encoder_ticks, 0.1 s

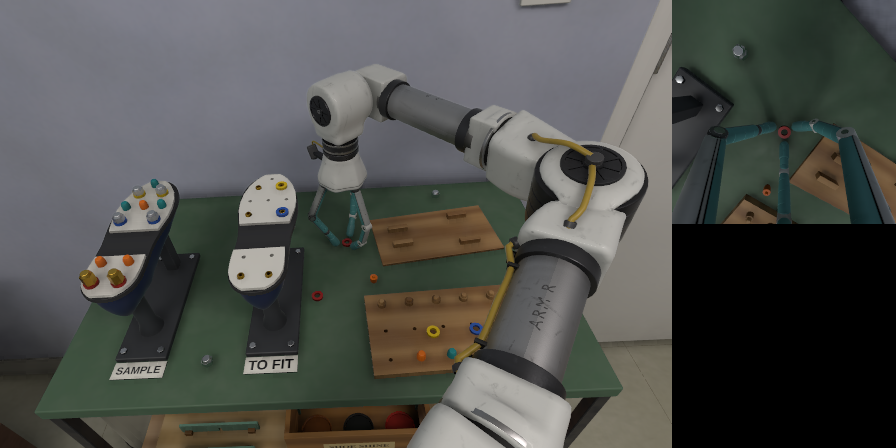R joints 123 40 -101 81 -79 90 -59, 679 -172 13, 0 0 -100, 17 -99 0, 27, tips 0 -20 200, 18 10 200, -17 10 199. Torso joints 125. Base. Camera 87 -177 590, 74 3 -67, -2 -100 -6
3451,2503,901,2974,1144,3071,1374,27,0,-20,200,18,10,200,-17,10,199,125,0,0,2048

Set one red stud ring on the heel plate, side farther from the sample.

3452,2504,902,2974,1144,3072,1373,25,0,-18,200,15,9,200,-15,9,199,125,0,0,2048
